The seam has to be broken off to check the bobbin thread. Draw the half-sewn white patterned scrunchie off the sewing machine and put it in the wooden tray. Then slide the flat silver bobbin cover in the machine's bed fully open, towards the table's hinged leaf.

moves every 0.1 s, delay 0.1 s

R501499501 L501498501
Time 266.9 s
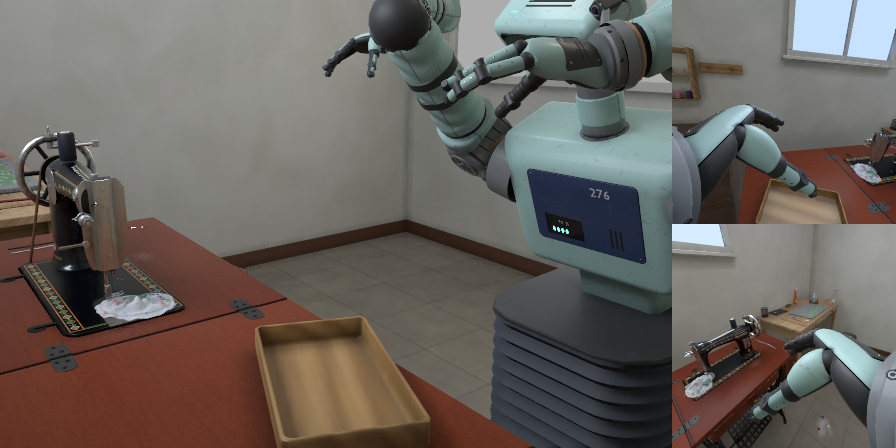C516 R507511554452567444420493560080t513490603i518589604m503590605e525490499 L537513412431556545567528568081t513510603i518411604m503411605e626538366

Rm500499500
Ri498500500m500484499
Ri496500500m500463488
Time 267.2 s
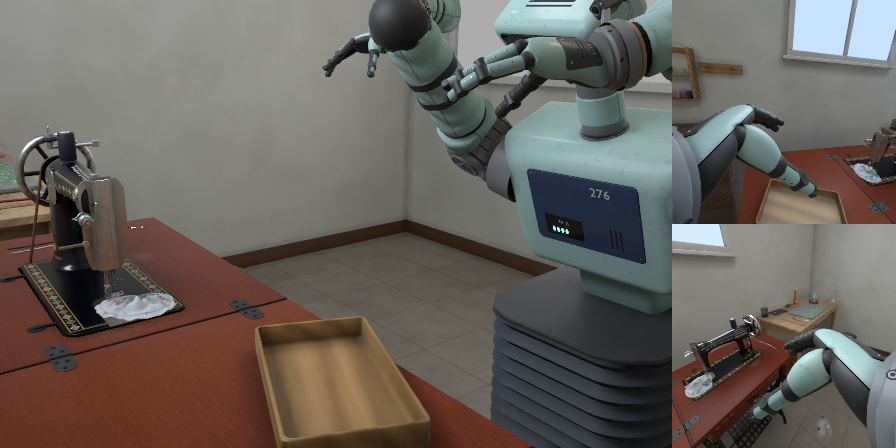C516 R507511554452568444420493560080t513490603i518589604m503589605e526490499 L537513412431556545567528568081t513510603i518411604m503411605e627538366

Ri496500500m501453468
Ri497500500m502465463
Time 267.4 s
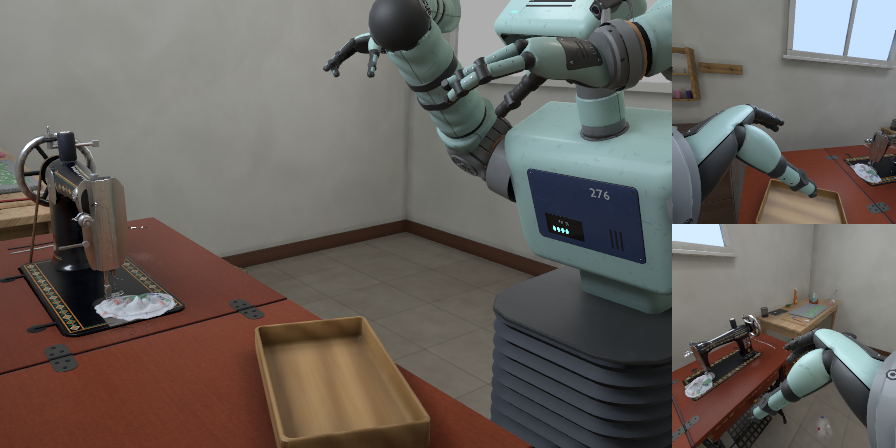C516 R507511554452568444420493560073t513490603i515589604m503562599e526490499 L537513412430556545567528568081t513510603i518411604m503411605e627538366

hold
hold
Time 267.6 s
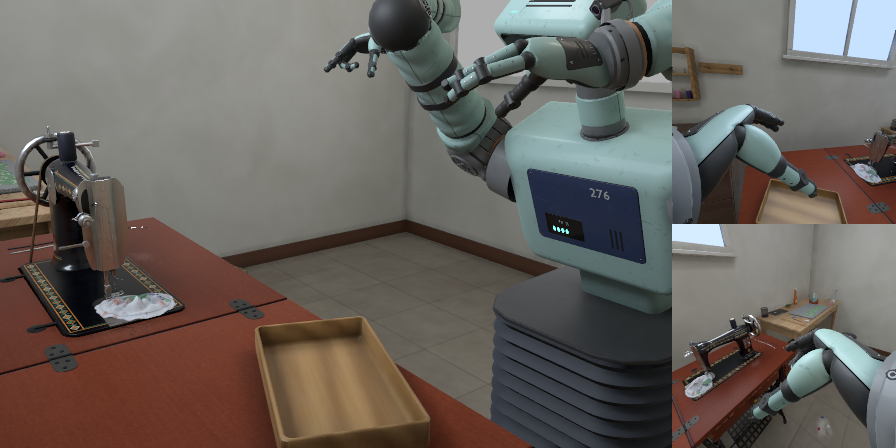C516 R507511554452568444420493560062t513490603i514589604m504541577e526490499 L537513412430556545567528568081t513510603i518411604m503411605e627538366

Rm500499494
Rm500500496
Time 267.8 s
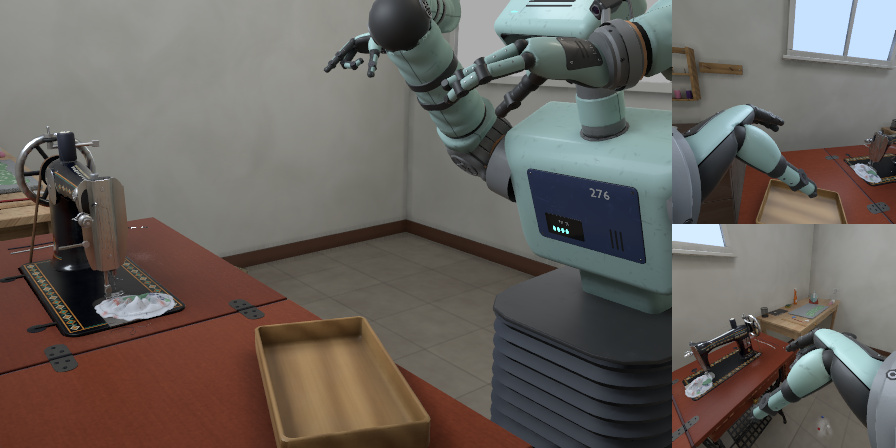C516 R507511554452568444420493560060t513490603i513589604m505536566e526490499 L537513412430556545567528568081t513510603i518411604m503411605e627538366

R505499503501501498500t500506501i500495501m500500497 L504497499
R512500505502503494500t500511501i500489501 L511494495
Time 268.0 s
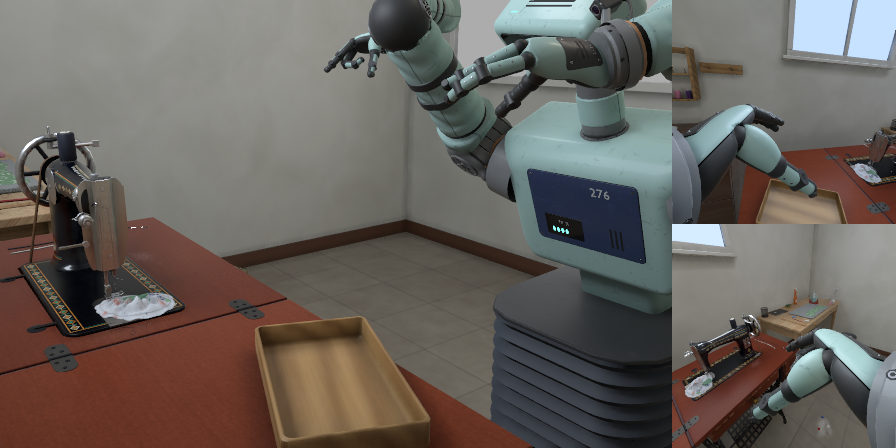C516 R507511554452568444421494560060t513490603i513589604m505537563e526490499 L537513412431556545567528568081t513510603i518411604m503411605e627538366

R519501508503505489500t500512501i500487501 L517491490
R525502510504506485500t500512500i500487500 L522489487
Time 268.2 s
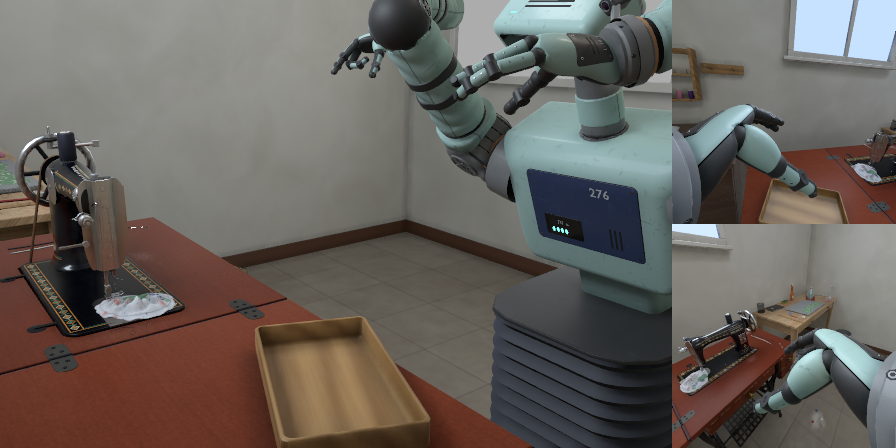C516 R510511555455572447422497563048t513497604i513580605m505536563e526490499 L540511410430556545567528568081t513510603i518411604m503411605e629538366

R528503511504507483500t500512500i500487500 L521488487
R528503510504507483500t500512500i500488500 L517490489
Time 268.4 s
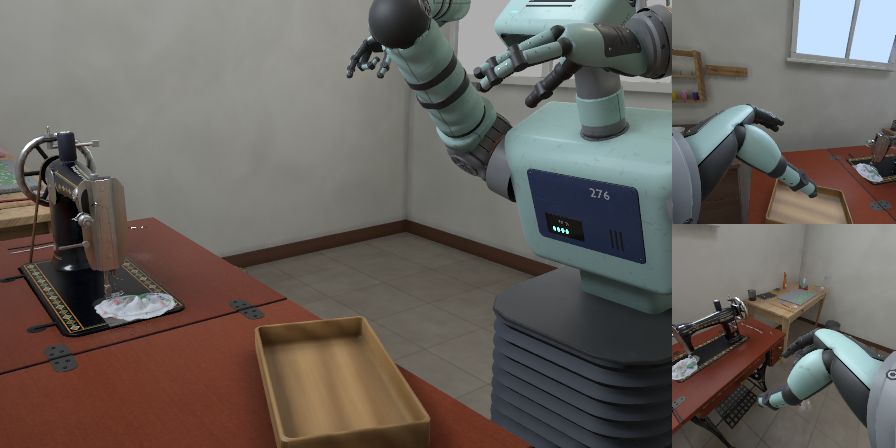C516 R514512557459577450424502565040t513502605i513574605m505536563e526489500 L544510408430556545567528568081t513510603i518411604m503411605e635537366

R528503510504507483500t500503500i500498500 L511494494
R528503509504508482500t500510499i500492499m500500498 L505496499
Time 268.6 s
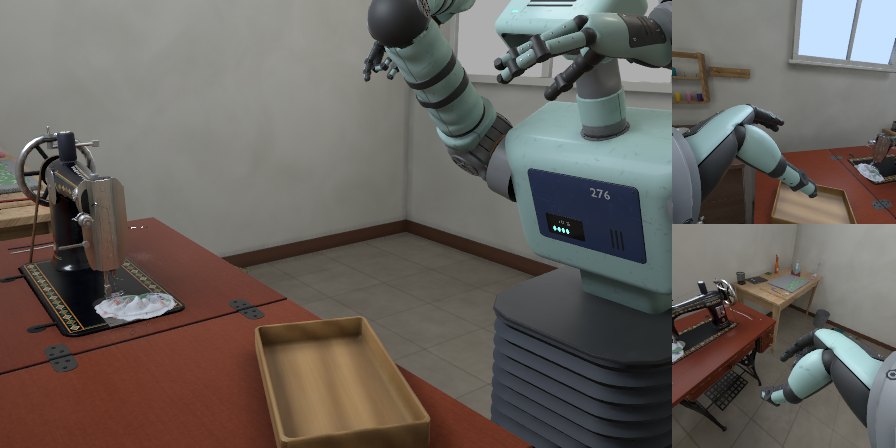C516 R523513560469584456430511571027t513511605i513565605m505536563e525489501 L548507405430556545567529568081t513510603i518411604m503411605e640536366

R528503508504508482500t500501500i500497500m500500499
R527503507503508483500t500503500
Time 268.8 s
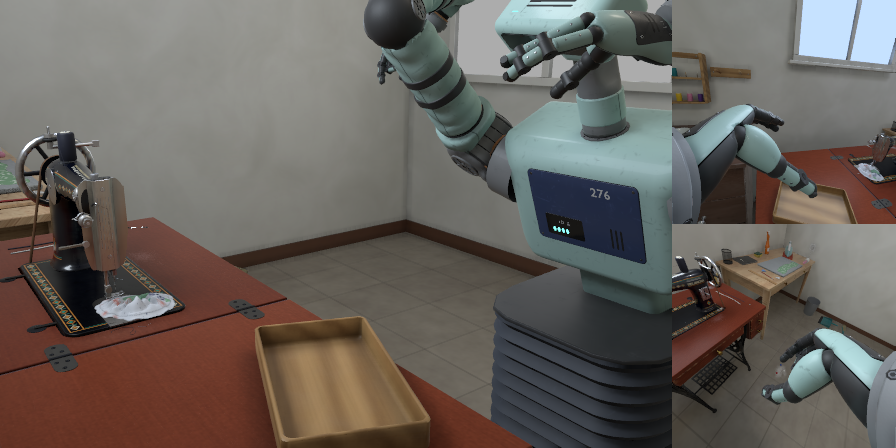C516 R529514562477589460437518576022t513514604i513563605m505536562e524489502 L549507404430556545567528568081t513510603i518411604m503411605e642536366

R528503505503509483500t500504500i500496500
R528502504502509483500t501517497i502484496m500500499
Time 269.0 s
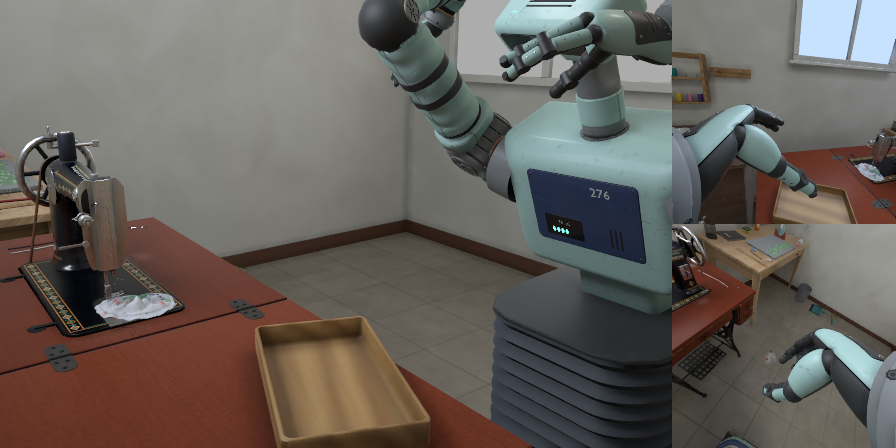C516 R535515563486592464444523580022t513515604i513562605m505536562e522490504 L549507404430556545567528568081t513510603i518411604m503411605e642536366

R528502501501510483500t500503500i500497500m500500501
R528502498501511483500t500497501i499505501
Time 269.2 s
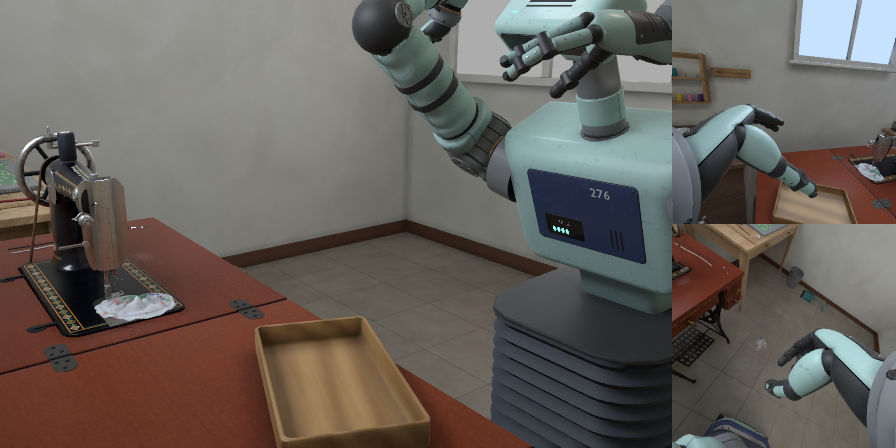C516 R542516563495594466453528584008t513523603i514553604m505536561e519491505 L549507404430556545567528568081t513510603i518411604m503411605e642536366

R526500494500511484500
R525499491499512485500t500496500
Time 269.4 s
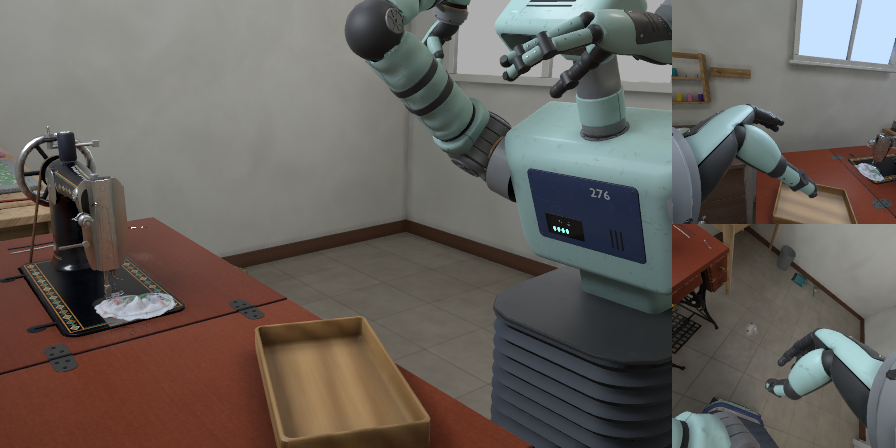C516 R548517562503594467465532588015t513520604i513558605m505536562e517493506 L549507405430556545567528568081t513510603i518411604m503411605e642536366

R524499487498514487500 L501499501
R522498483497515488500i500501500e491513496
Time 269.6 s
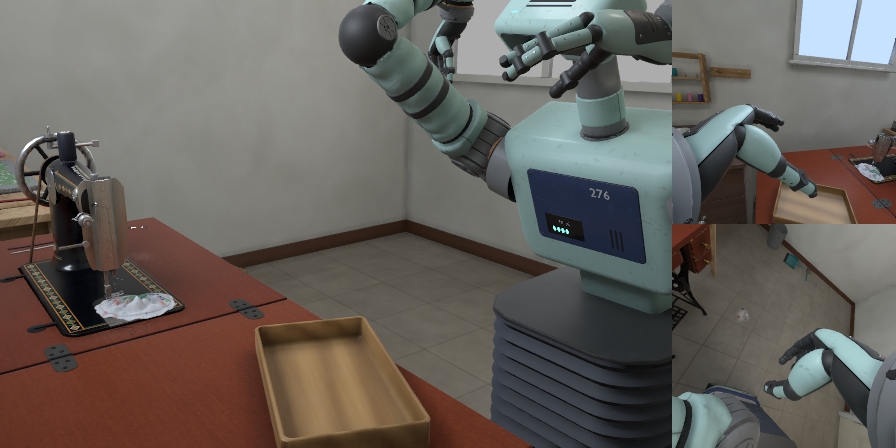C516 R553517560510593465477536590018t513518605i513561605m505536562e514495507 L549507405430556545567528568081t513510603i518411604m503411605e642536366

R519497480496515489500
R515498478496516489500
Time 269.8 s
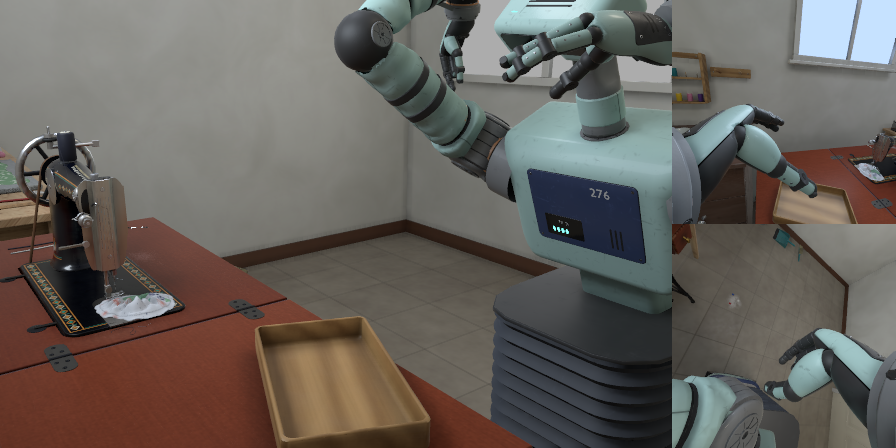C516 R558516555513592462491539592019t513517604i513561605m505536562e512497507 L549507405430556545567528568081t513510603i518411604m503411605e642536366

R511498478496517490500
R506498477495517492500
